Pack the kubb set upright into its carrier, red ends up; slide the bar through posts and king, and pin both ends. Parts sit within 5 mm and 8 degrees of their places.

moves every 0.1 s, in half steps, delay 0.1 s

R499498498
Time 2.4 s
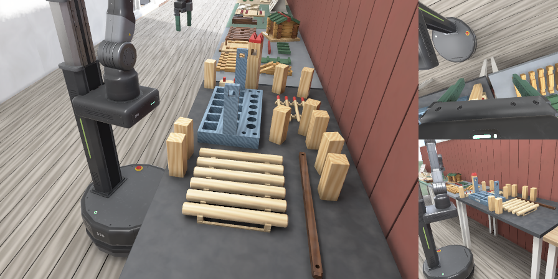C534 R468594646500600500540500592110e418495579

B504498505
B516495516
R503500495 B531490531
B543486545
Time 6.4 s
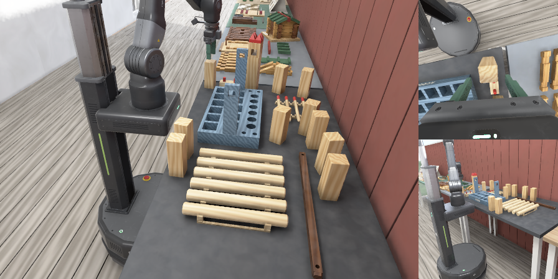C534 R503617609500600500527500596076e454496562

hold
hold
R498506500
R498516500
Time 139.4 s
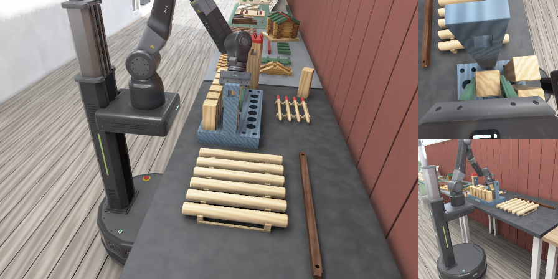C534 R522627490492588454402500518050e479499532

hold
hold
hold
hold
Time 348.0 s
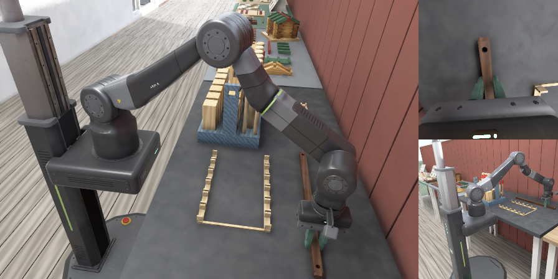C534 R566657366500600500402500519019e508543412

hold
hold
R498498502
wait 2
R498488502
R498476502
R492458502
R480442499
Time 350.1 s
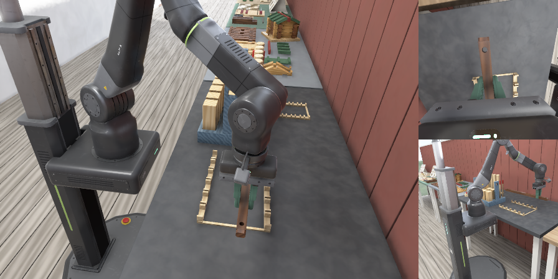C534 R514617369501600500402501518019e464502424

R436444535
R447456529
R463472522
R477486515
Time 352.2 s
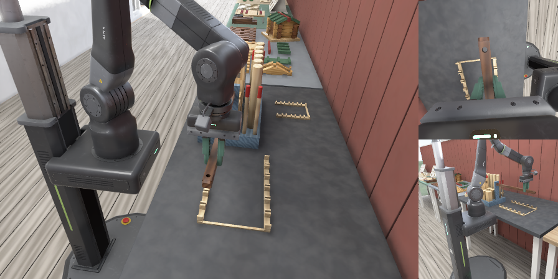C534 R503607387500600500402500519019e448494438

R500498506
hold
hold
R501498512
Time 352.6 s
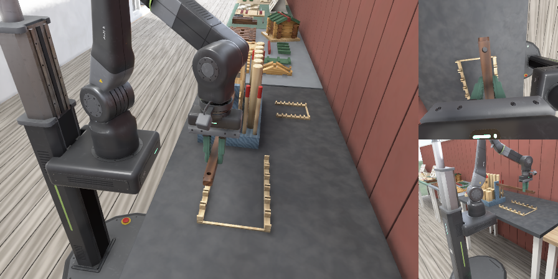C534 R503607387500600500402500519019e448494438

R503500524500498502500
R506500544
R509500564
R512498579
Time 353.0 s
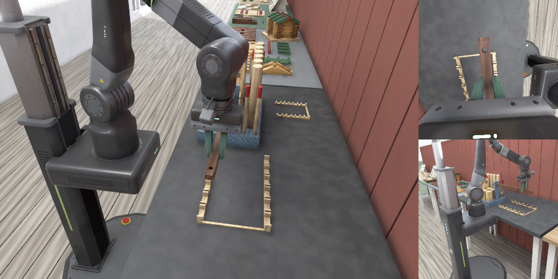C534 R505607398499600500402499518019e446493442

R515498591
R517498593
R515500589
R512500575
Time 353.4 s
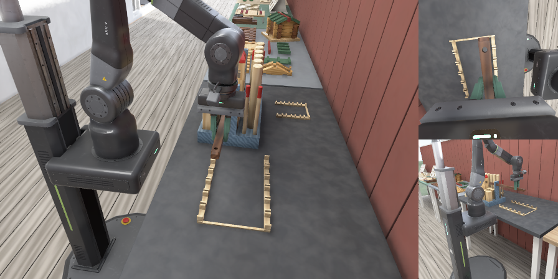C534 R508607415499600500402499518019e443492448

R511500562
R508498546
R506498538
R506500542
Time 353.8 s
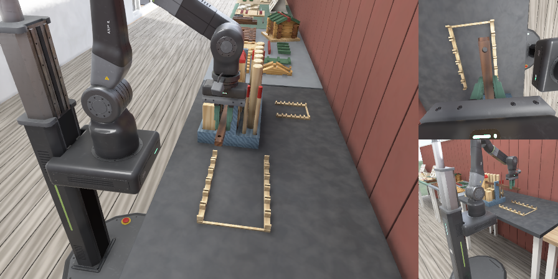C534 R510607426499600500402499518019e441492450

R509500552
R511498568
R514498583
R517500591
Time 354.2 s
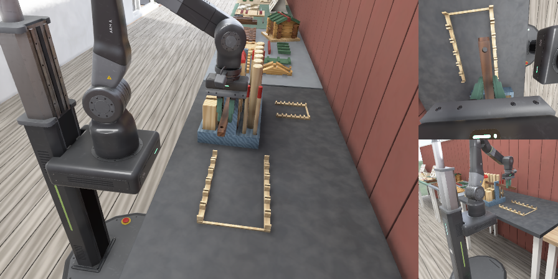C534 R513607440499600499402499518019e441492453

R517500593
R517500593
R517500591
R514500583
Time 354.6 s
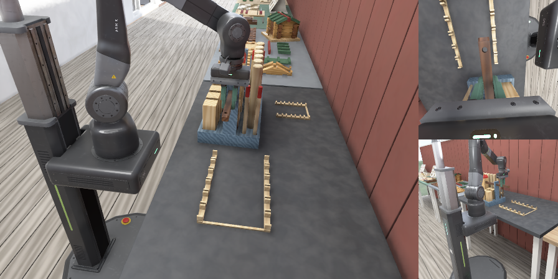C534 R516607460499600499402499518019e443492457

R512500571500500500500
R509500550
R506502530498500500513
R501502512
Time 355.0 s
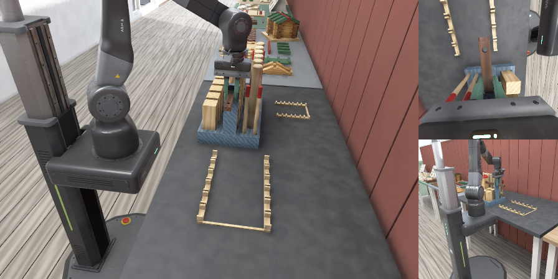C534 R518607471499600498402500518019e446493461

hold
hold
hold
hold
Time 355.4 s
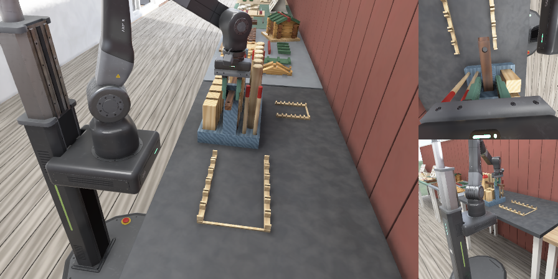C534 R518608472499600498402499518032e446493461

R500498498
R500488498
R500476498
R500460500
R500446502
R501434510
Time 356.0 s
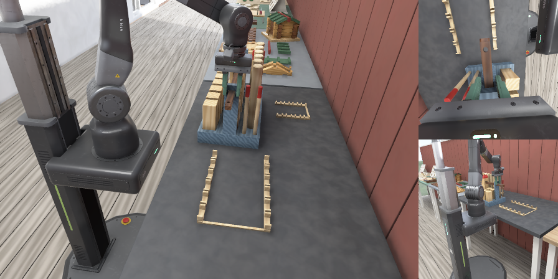C534 R519600472499600498402500518032e442492459

R505430522500500500503
R512432543
R519438567
R524452587
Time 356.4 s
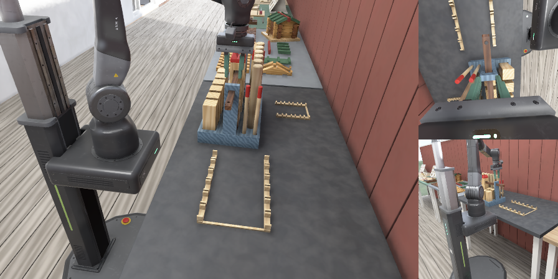C534 R521587479499600498402500518035e439492460

R529468599
R531482605
R529492607
R524494607
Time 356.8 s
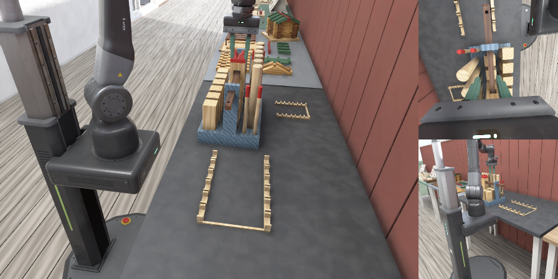C534 R527581500499600498402500518035e448494469

R520494609
R514492609
R510496610
R507504606
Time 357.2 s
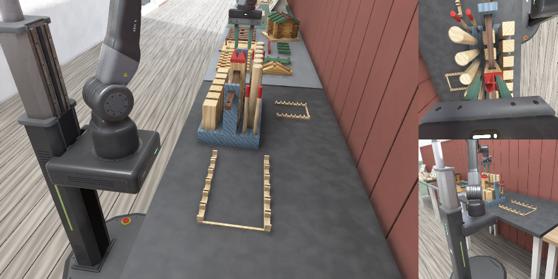C534 R531579524499600498402499518035e455499481

R507518602
R505538588
R504554570
R502562546
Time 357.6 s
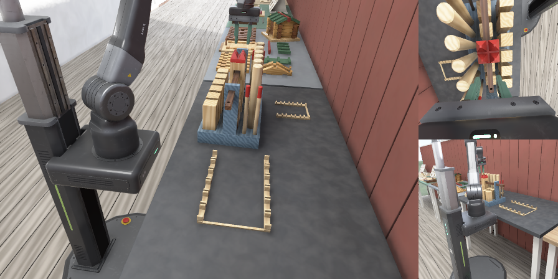C534 R533585545499600498402499518035e462506494

R501562526
R498548508
R498530502
R498514498
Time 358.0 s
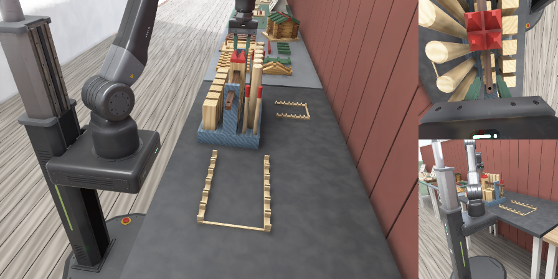C534 R533598551499600498402499518035e464509498

hold
hold
hold
hold
hold
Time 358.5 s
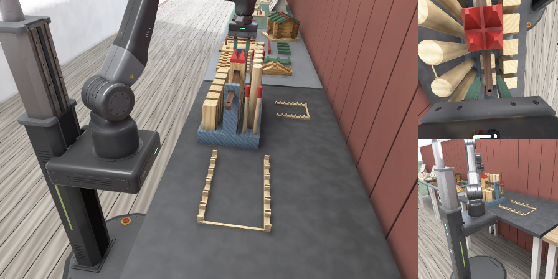C534 R533598551499600498402499518035e464509498

hold
R498498496
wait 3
R498504498
R498514500502500498500
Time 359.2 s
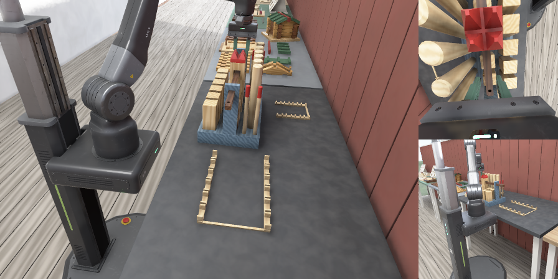C534 R533598550499600498402499518035e464509498

R498524500
R498528498
R498526498
R500518498
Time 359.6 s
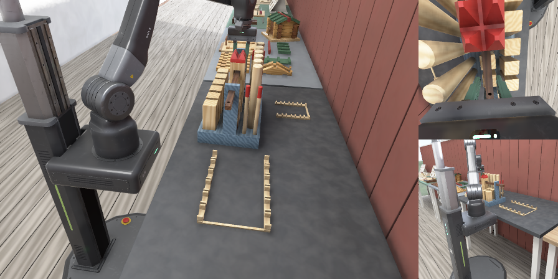C534 R533604551500600499402500518035e465510499

R498508498
hold
hold
R498498498500500500497
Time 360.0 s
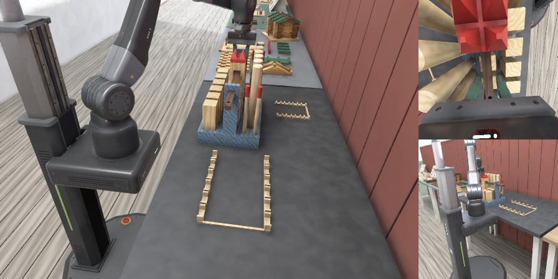C534 R533606551500600499402500518035e465511499

hold
hold
hold
R500498498500500500497
hold
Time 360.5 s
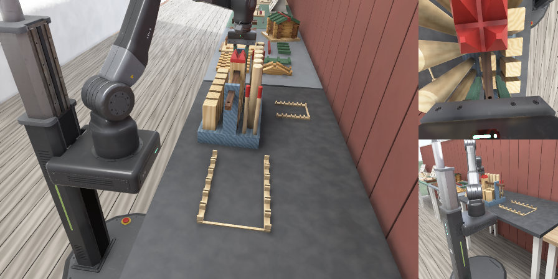C534 R533606551500600499402500518029e465511499

R498500498500500500497
hold
R498498498500500500497
hold
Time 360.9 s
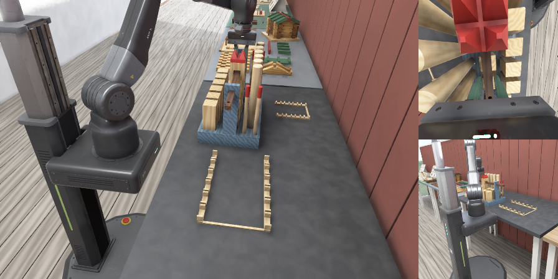C534 R533606551500600499402500518023e465511499

R498498498500500500497
hold
R498498498500500500497
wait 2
R500494506502500498500
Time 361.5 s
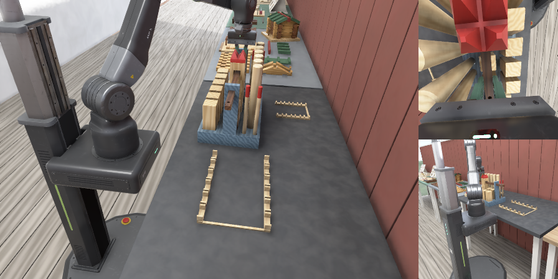C534 R533606551500600499402500518020e466511499

R501488512504500498500
R501490520504500500500
R503494524
R503498524
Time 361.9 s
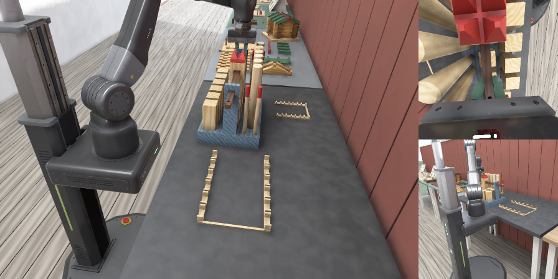C534 R534604555500600500402500518020e466512501

R503498518
R503496516
R503498516
R503498520
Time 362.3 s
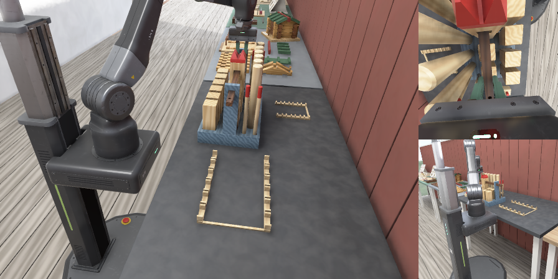C534 R535604559500600500402500518020e467514504

R503498526
R504498532
R504500534
R504500530
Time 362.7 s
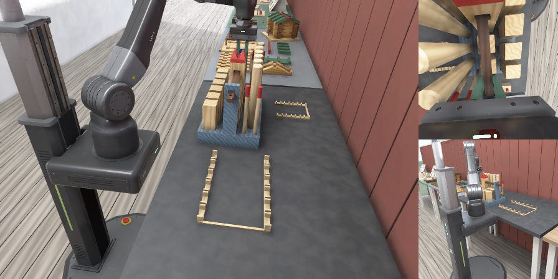C534 R536604566500600500402500518020e469517508

R503500522
R501498510
hold
hold
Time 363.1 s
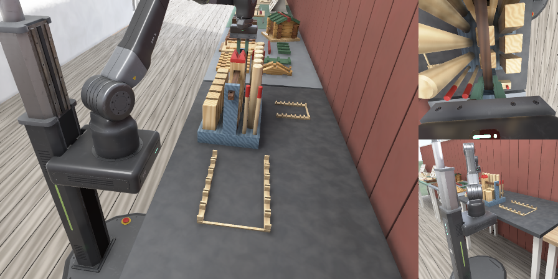C534 R536604569500600500402500518020e469519510

R498498498500500500512
hold
hold
hold
hold
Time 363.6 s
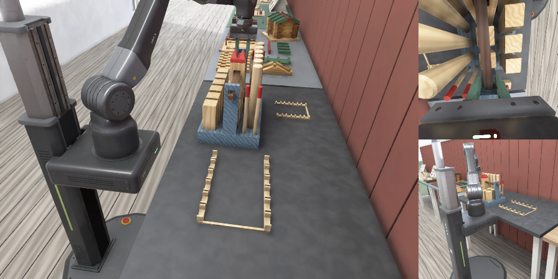C534 R536604569500600500402500518032e469519510

R498490498
R498478498
R498460502
R494448508
R487448525
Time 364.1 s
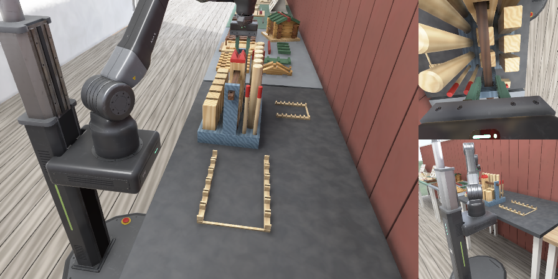C534 R536597570500600500402500518032e468518509

R480458543500500500503
R471482566
R466508580
R462532586
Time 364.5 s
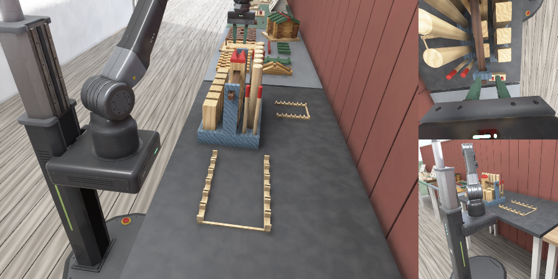C534 R532592581500600500402500518035e467523517

R464548582
R468564574
R473576563500498500500
R479586553
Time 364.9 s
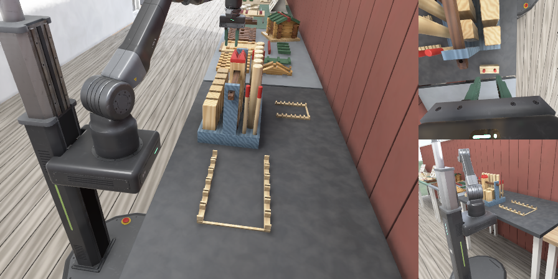C534 R525604598500600500402500518035e466535528

R482592541502496500500
R487596525
R493594512
R496582506500498498500
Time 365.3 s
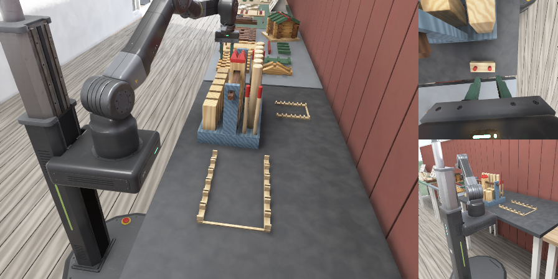C534 R522627606500600500401500516035e467544535

R498566502
R498546498502500500500
R500526496
R500510496
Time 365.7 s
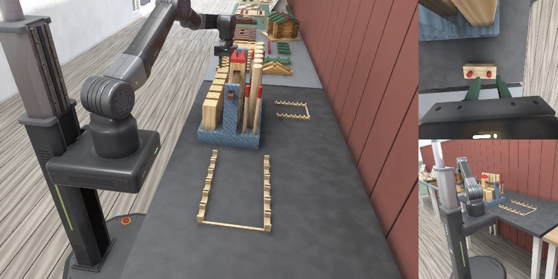C534 R521638607500600500401500515035e468548537

hold
hold
hold
R496506500
R494518502
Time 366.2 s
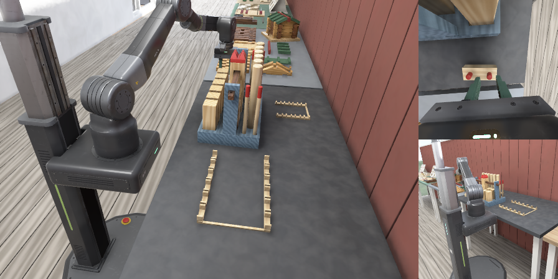C534 R521639607500600500401500515035e468549538

R496534500
R498542498
R498536498
R498522498
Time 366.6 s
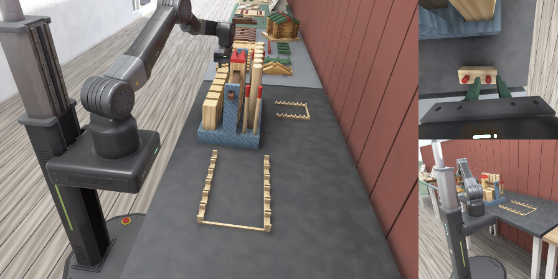C534 R521647607500600500401500515035e468552539

R498510498
hold
hold
R500498498500498500465
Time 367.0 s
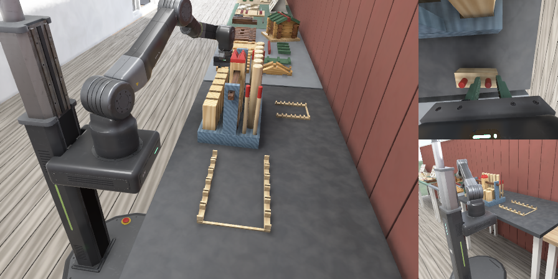C534 R521649607500600500401500515035e468553540

hold
hold
hold
hold
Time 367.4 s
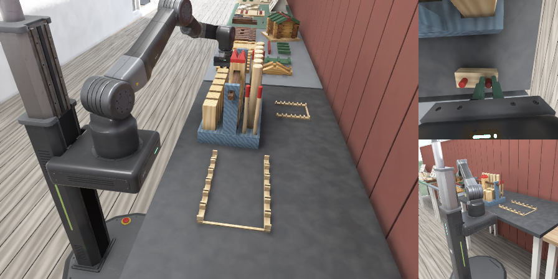C534 R521649607500600500401500515013e468553540

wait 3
R498488498
R498476498
R498458498
R500444498
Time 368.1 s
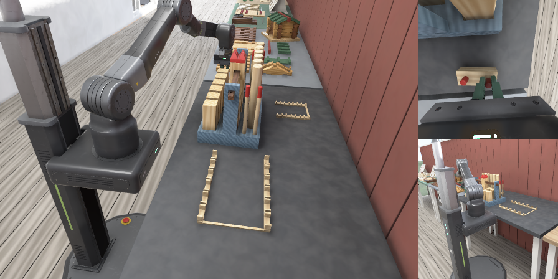C534 R521644607500600500401500515013e468551539

R500428498
R498416498
R496404492
R495396480
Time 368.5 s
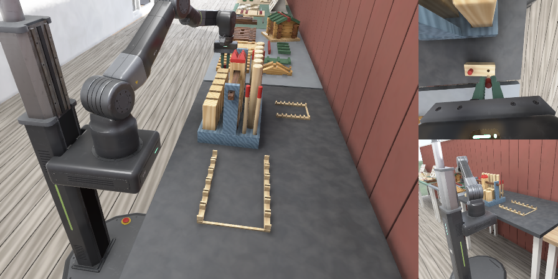C534 R521627607500600500401500515013e466543535

R490400456
R485414435
R480434413
R479452401
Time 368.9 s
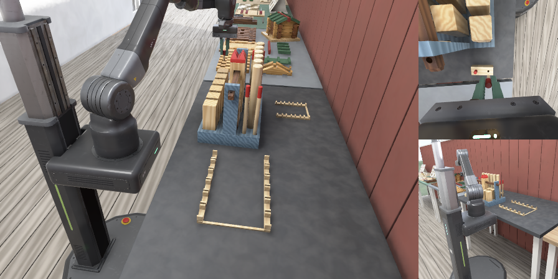C534 R518609594500600501401500515013e462526523

R479462395
R481464395498502500500
R482466393
R484466391
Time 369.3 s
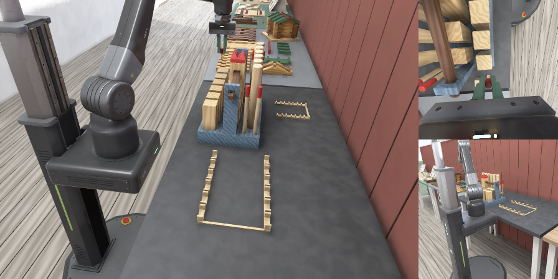C534 R513600568500600500401500515013e456510506

R486466391
R488468392500502500500
R490470392
R492470390
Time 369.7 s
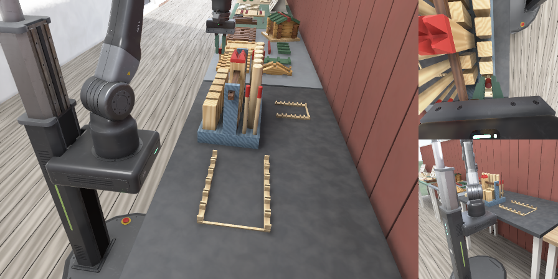C534 R511594548500600501401500516013e449500488

R496470390
R498472390
R502472390498502500500
R504472390
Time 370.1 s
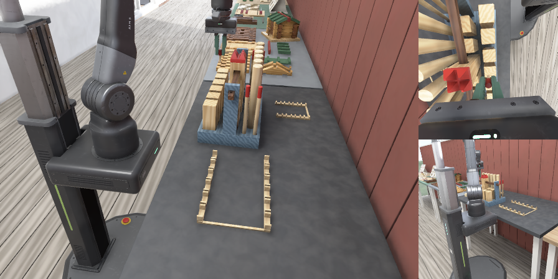C534 R511588525500600501401500517013e443494473

R506474390
R508476389
R512476389
R514478389500502500500
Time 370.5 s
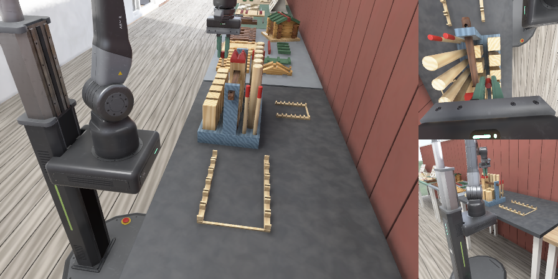C534 R513583501500600501401500517013e436492462

R516480389
R517486393
R517502407
R514522425
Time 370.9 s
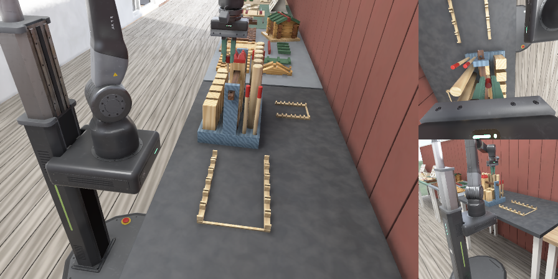C534 R516581479500600501402500518013e432491456

R510542451
R507554474498502500500
R503546490
R500530496
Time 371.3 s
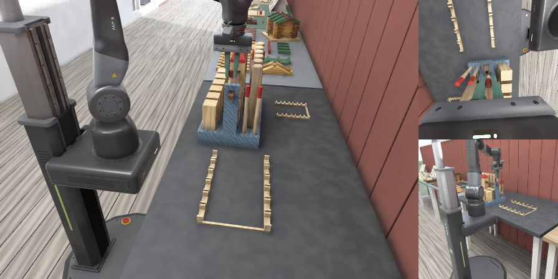C534 R518592472500600500402500519013e436491457

hold
R500504500
R500500500
hold
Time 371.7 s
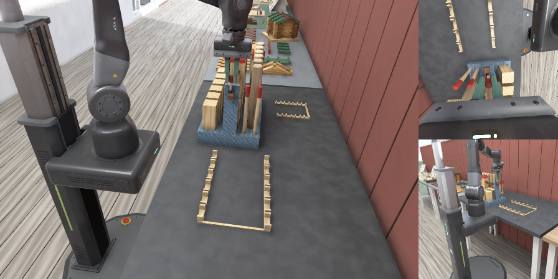C534 R518593472500600500402500519013e437491457

hold
R502502500
R504506500
R504512500
R500516500
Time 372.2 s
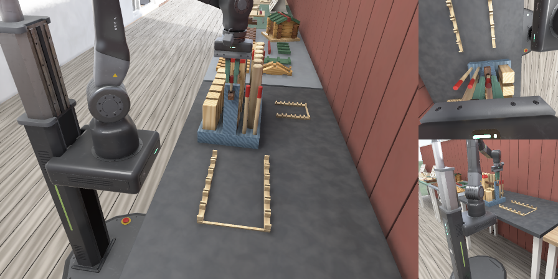C534 R519594472500600500402500519013e438492458

R500524500
R500530500
R500530498
R498524498
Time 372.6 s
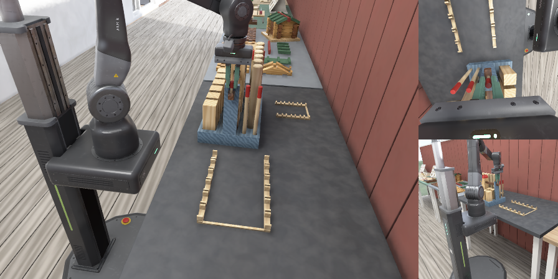C534 R519600472500600500402500519013e442492459

R498514500
R498504500
hold
hold
